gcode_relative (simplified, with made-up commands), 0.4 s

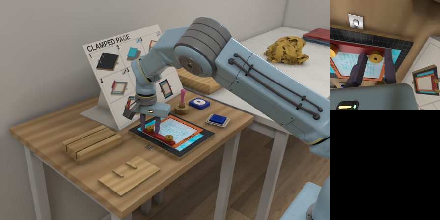R 671 6 841, 1 0 -100, 92 40 1, 36. Camera 44 682 1383, 56 -69 -46, -76 -65 5

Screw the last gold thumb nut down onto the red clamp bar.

G91 G1 X-12.3 Y9.2 Z0.7 A-0.2 B0.3 C50.6 S36.2
